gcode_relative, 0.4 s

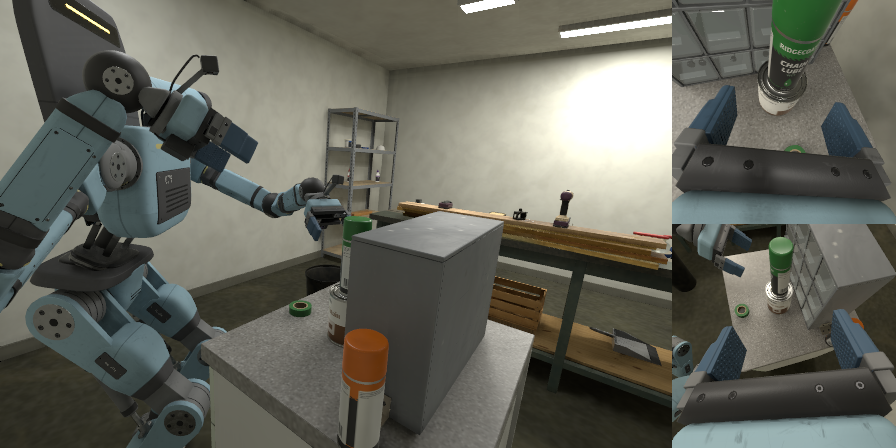R 406 -531 421, 77 40 -50, 55 -80 21, 94. L 616 -284 236, 32 -80 -50, -93 -38 0, 94. Camera 511 -1092 434, 13 97 -21, 99 -12 6

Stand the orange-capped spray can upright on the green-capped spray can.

T1 G91 G1 X47.7 Y-48.4 Z-68.1 A4.1 B2.1 C-14.1 S94.0
T2 G91 G1 X-17.1 Y90.1 Z33.7 A2.2 B0.5 C0.4 S94.0
